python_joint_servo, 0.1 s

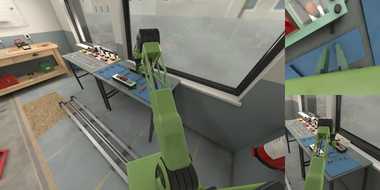R joints 3 50 76 -11 53 69, 1023 -92 862, 2 -15 -99, -92 -40 4, 21. Torso joints 546. Base. Head -16 42. Camera 20 172 1474, 71 -20 -67, -28 -96 0
arm.servo_j([0.057, 0.876, 1.320, -0.192, 0.927, 1.212])
arm.gripper.move(0.021)
torso.move(0.546)
base.move(0.000, 0.000, 0.000)
head.move(-0.279, 0.734)

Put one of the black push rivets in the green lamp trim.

arm.servo_j([0.078, 0.889, 1.313, -0.227, 0.912, 1.439])
